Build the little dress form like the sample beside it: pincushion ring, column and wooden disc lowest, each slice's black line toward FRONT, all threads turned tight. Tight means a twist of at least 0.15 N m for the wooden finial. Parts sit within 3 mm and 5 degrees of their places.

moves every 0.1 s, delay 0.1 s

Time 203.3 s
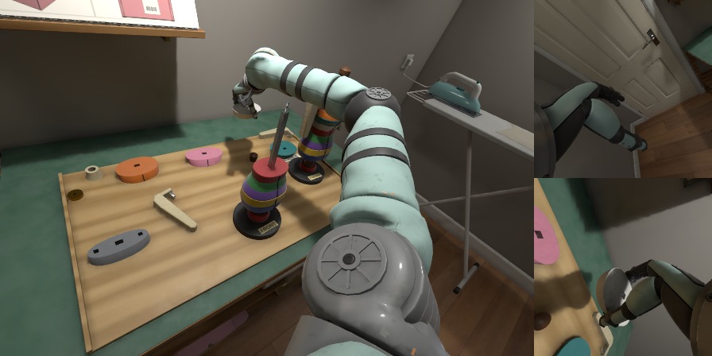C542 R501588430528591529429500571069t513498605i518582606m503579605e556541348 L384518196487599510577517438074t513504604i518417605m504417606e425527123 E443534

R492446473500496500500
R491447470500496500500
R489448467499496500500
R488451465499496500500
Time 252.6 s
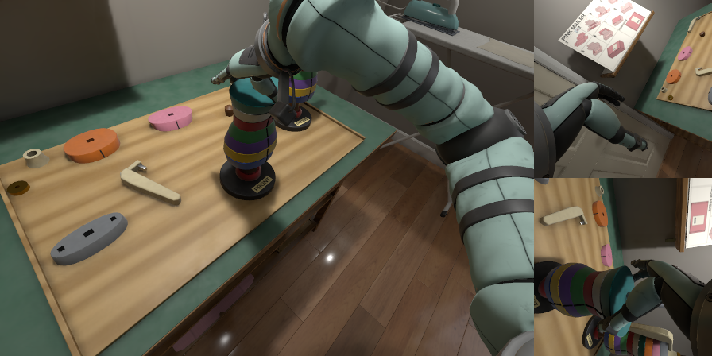C549 R503556345525585546413499550081t513492602i522615588m503582608e580547316 L389512254495599516530517406074t513504604i518417605m504417606e379527179 E476531

Rt500499500m500501500
R501498498t500499500i500501499m500502500
R501497498t499498500i500502498m500502499
R500496498t500498499i500503496m500502498
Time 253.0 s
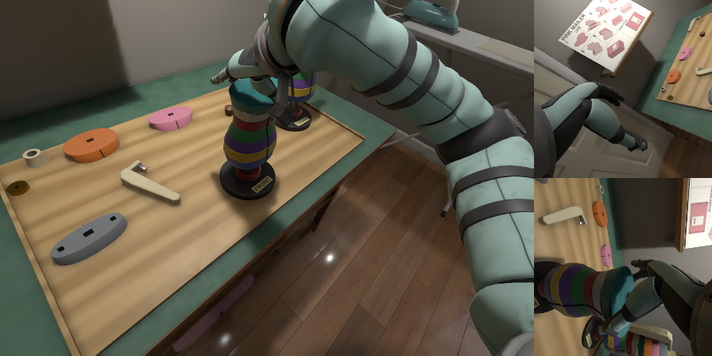C549 R503556345526585546413499550081t513489602i522615588m503584608e580547316 L389512254495599516530517406074t513504604i518417605m504417606e379527179 E476531

R498490495t502495498i499502498m500507496
R496483490t499494497m500508496
R495477487t499496498i499499500m500507497
R494475486t499497499i498492507m500507497
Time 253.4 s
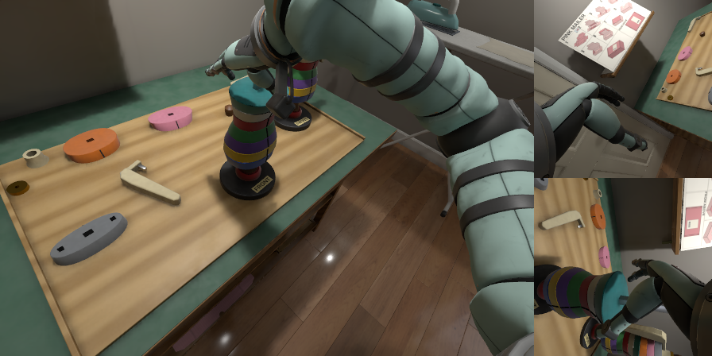C549 R501551342526585547413499550081t513484600i521617586m503591604e578543316 L389512254495599516530517406074t513504604i518417605m504417606e379527179 E476531

R495479489i498488509m500506497
R497485492t500498499i498487508
R499492495i499490505m500503498e494498501
Rt500499499i499494503e496502501
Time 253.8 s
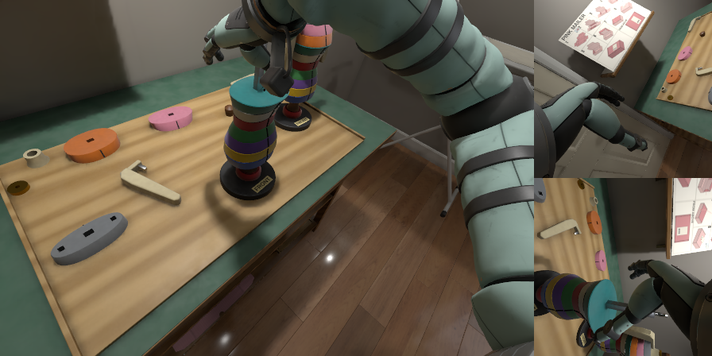C549 R499544338526585547413499550081t513481599i519603596m503597601e575536317 L389512255495599516530517406074t513504604i518417605m504417606e379527180 E476531

Rt501499500
hold
Rt500499500i500499501
Lt500501500i499499500m500505499
Lt500503500i498497500m500521494
Lt500505499i496495499m500539478
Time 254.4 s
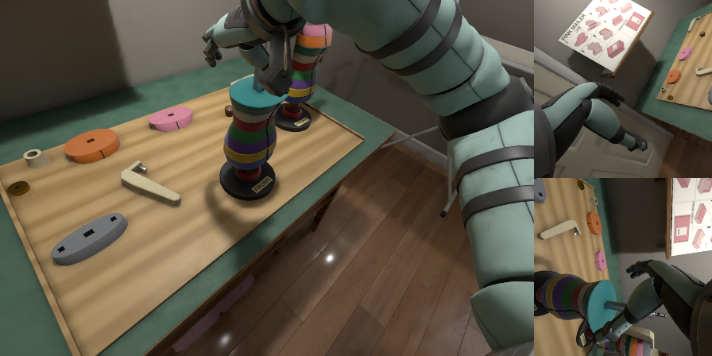C549 R499544338526585547413499550081t513480598i518599599m503599600e574536317 L389512255495599516530517406074t513504604i518417605m504419605e379527180 E476531

Lt500505499i496496499m501537465
Lt500504499i497497499m503523465
Lm502508479
hold
